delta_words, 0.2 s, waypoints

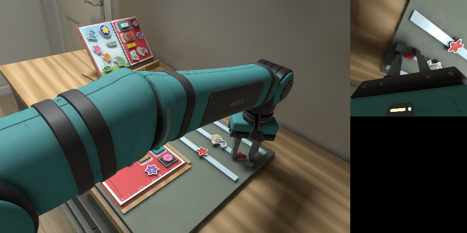R 227 454 475, 0 100 1, -100 0 6, 38. Camera 492, 5 59 81, 100 -9 0

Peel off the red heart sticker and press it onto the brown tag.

R down 1 tipaway 0 close 38
